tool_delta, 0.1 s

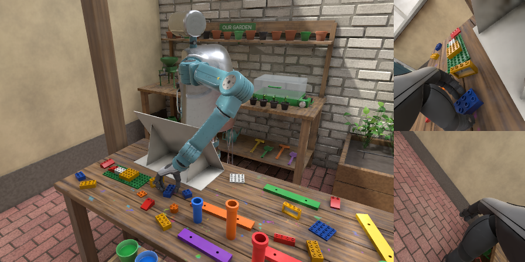R -8 438 1945, 0 100 0, -95 0 31, 96, tips 15 -12 123, 21 106 124, 4 106 125. L -127 632 868, 0 100 -1, 96 0 -29, 44, tips 15 -17 124, 24 -76 125, 6 -76 125. Base. Camera 654, -1 40 92, 100 2 0

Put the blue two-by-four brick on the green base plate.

R500500500t500500500 L500500500500500500492t500495500i500505500m500505500 B500500500
